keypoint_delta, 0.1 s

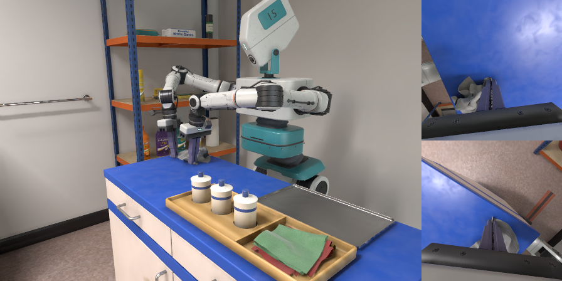R -168 389 1327, 9 99 -5, 47 0 88, 2. L -82 388 1226, -14 98 16, -77 0 -64, 3. Base. Camera 404, 0 24 97, 100 1 0

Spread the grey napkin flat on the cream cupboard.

R499504501500500496504500504 L499503499505500503498500497 B500500500
